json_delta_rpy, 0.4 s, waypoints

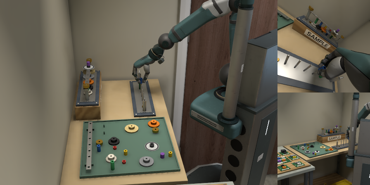R 395 262 885, 0 0 -100, 81 59 0, 6, tips 15 36 124, 24 56 125, 6 57 125. Base. Camera -689 1231 1641, 65 -57 -49, -66 -75 0

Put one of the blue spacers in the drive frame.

{"arm": {"position": {"x": 0.3, "y": 0.3, "z": -47.2}, "rotation": {"roll": -0.1, "pitch": 0.0, "yaw": 0.0}, "grip": 0.00, "thumb": {"thumb_x": 0.6, "thumb_y": 5.6, "thumb_z": -2.0}, "index": {"index_x": -0.4, "index_y": -2.3, "index_z": -0.5}, "middle": {"middle_x": -0.1, "middle_y": -3.0, "middle_z": -1.4}}}
